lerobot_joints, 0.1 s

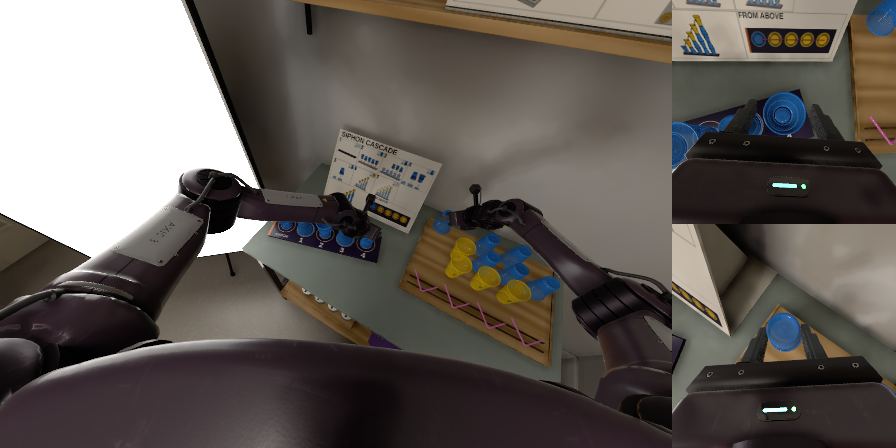R joints 44 44 -56 52 -36 -9 -120, 666 -381 872, 55 13 -83, 24 -97 1, 48. L joints 73 8 -115 69 -27 -23 -67, 585 -72 881, 48 -30 -82, -52 -85 0, 77. Torso joints 864. Base. Camera 129 3 1563, 56 5 -83, 9 -100 0
{"right_j1.pos": 44.2, "right_j2.pos": 43.9, "right_j3.pos": -55.8, "right_j4.pos": 52.1, "right_j5.pos": -35.9, "right_j6.pos": -8.9, "right_j7.pos": -119.7, "right_grip.pos": 43, "left_j1.pos": 72.7, "left_j2.pos": 7.6, "left_j3.pos": -114.8, "left_j4.pos": 68.5, "left_j5.pos": -26.7, "left_j6.pos": -23.0, "left_j7.pos": -66.8, "left_grip.pos": 70, "t1.pos": 863.7, "forward.pos": 0.0, "left.pos": 0.0, "turn_left.pos": 0.0}

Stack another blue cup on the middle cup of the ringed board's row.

{"right_j1.pos": 45.5, "right_j2.pos": 48.1, "right_j3.pos": -56.4, "right_j4.pos": 61.1, "right_j5.pos": -42.2, "right_j6.pos": -7.8, "right_j7.pos": -121.1, "right_grip.pos": 43, "left_j1.pos": 76.4, "left_j2.pos": 14.4, "left_j3.pos": -113.8, "left_j4.pos": 78.4, "left_j5.pos": -27.5, "left_j6.pos": -27.4, "left_j7.pos": -64.9, "left_grip.pos": 70, "t1.pos": 863.7, "forward.pos": 0.0, "left.pos": -0.2, "turn_left.pos": 0.0}
